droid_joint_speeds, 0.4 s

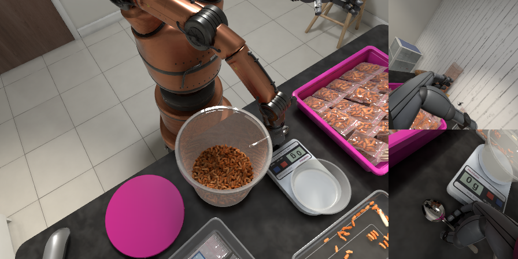R joints -19 95 -22 42 8 42 27, 577 47 20, -48 21 -85, 85 -13 -51, 9, tips 12 22 104, 18 58 105, 5 29 81, -11 55 102. L joints -3 22 -1 137 16 -74 65, 536 190 450, 91 -40 -3, -40 -91 0, 81, tips 13 10 103, 18 -89 104, 3 -89 105, -11 -90 102. Torso joints 185. Camera 834 -379 866, -45 20 -87, 54 84 -9

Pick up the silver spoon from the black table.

[0.01, -0.01, 0.01, 0.01, 0.00, 0.00, -0.01, 0.91, 0.000, 0.000, 0.000, -0.002, -0.010, 0.000, 0.000, 0.000, 0.000, 0.000, 0.000, 0.000, 0.00, 0.00, 0.00, 0.00, 0.00, 0.00, 0.00, 0.00, 0.000, 0.000, 0.000, 0.000, 0.000, 0.000, 0.000, 0.000, 0.000, 0.000, 0.000, 0.000, 0.000]
